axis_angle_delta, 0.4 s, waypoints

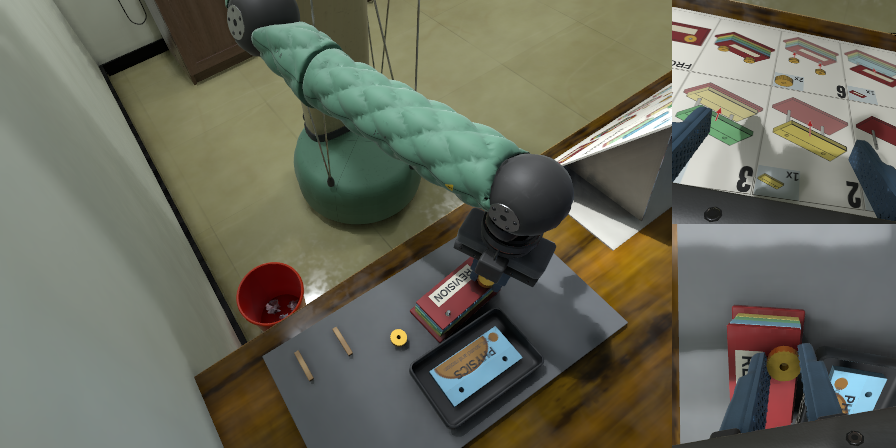R 875 -264 69, 0 0 -100, 91 42 0, 24. L 806 195 245, 0 0 -100, 0 100 0, 110. Base. Camera 1019 -542 654, -51 20 -84, 50 86 -10

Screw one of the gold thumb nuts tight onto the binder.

right position: -0.1 0.1 -0.1; rotation: 0.00 0.00 -1.00 45.2; gripper: 3.5
left position: 0.0 -0.1 0.0; rotation: 0.57 -0.82 0.03 0.1
base: 0.0 0.1 0.0
